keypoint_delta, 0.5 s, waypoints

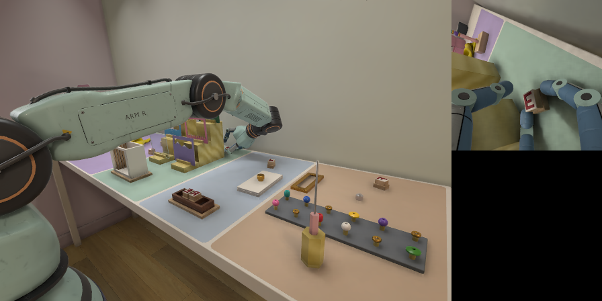R -5 270 958, -61 52 60, 37 86 -36, 41, tips 0 -28 146, 25 14 147, -24 14 147. Base. Camera 301, -2 29 96, 100 6 0

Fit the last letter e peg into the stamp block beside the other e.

R500500500507516494493484508t500508500i494496499m506496499 B500500500
